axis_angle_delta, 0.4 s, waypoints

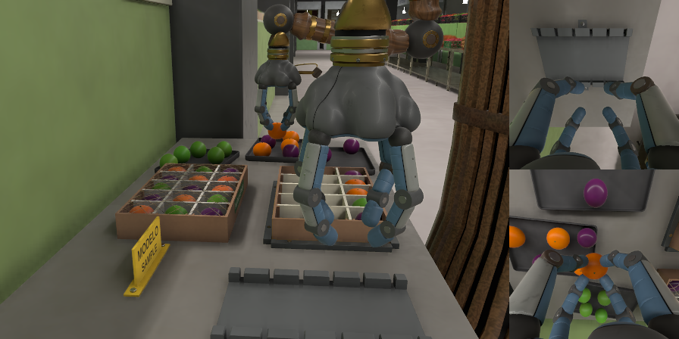R 450 -305 938, 0 -1 -100, 91 42 -1, 36, tips 0 -28 178, 28 0 178, 0 28 178, -27 0 178. L 639 504 980, 0 0 -100, -92 -40 0, 55, tips 0 37 179, 37 0 179, 0 -37 178, -37 0 179. Camera 891 965 1195, -27 -92 -28, -96 28 0

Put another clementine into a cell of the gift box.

right position: 2.5 14.8 -0.1; rotation: 0.66 0.02 -0.75 0.7; gripper: 2.1; thumb: 0.0 0.6 -0.3; index: -1.0 0.0 -0.5; middle: 0.0 -0.9 -0.4; ring: 0.9 0.0 -0.4
left position: 0.0 0.0 0.0; gripper: 5.5; thumb: 0.0 0.0 0.0; index: 0.0 0.0 0.0; middle: 0.0 0.0 0.0; ring: 0.0 0.0 0.0
